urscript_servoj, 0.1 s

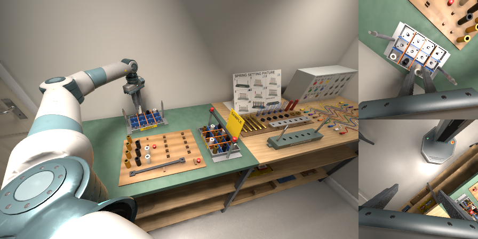R joints 124 56 -96 124 -62 98 -111, 444 -274 329, 0 0 -100, 0 100 0, 128. L joints 89 75 -88 70 -90 91 -86, 545 707 123, -1 -1 -100, -99 -17 1, 23. Torso joints 727. Base. Head 37 39. Camera 124 53 603, 62 47 -63, 60 -80 0
servoj([2.1606, 0.9722, -1.6721, 2.1614, -1.0799, 1.7053, -1.9354]) # right
rq_move(0) # right
servoj([1.5488, 1.3157, -1.5328, 1.2256, -1.5714, 1.5876, -1.4947]) # left
rq_move(210) # left
set_torso([0.727])
set_base([0.000, 0.000, 0.0000])
set_head([0.6439, 0.6793])

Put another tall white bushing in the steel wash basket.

servoj([2.1613, 0.9732, -1.6717, 2.1626, -1.0787, 1.7058, -1.9348]) # right
servoj([1.5355, 1.2878, -1.5345, 1.1515, -1.5837, 1.5654, -1.5413]) # left
rq_move(230) # left
set_base([0.000, 0.000, -0.0002])
